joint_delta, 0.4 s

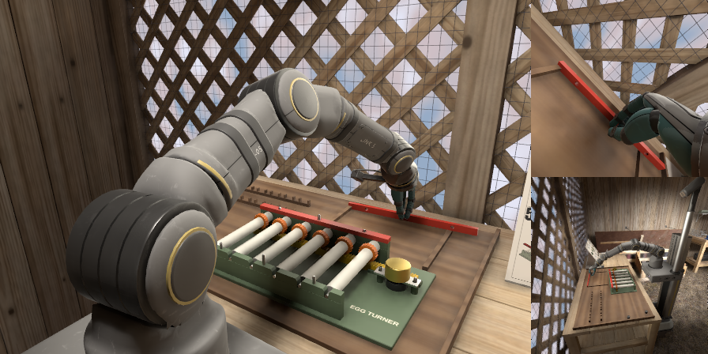R joints -10 64 -24 60 52 21 -37, 714 -9 905, 11 0 -99, 99 1 11, 0, tips 13 33 104, 18 45 106, 4 44 106. Torso joints 597. Base. Camera -120 -283 1300, 74 59 -34, 61 -79 -4

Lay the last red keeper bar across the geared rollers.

R497496494501497506506500t500503499i500498499m500500500 B500500500
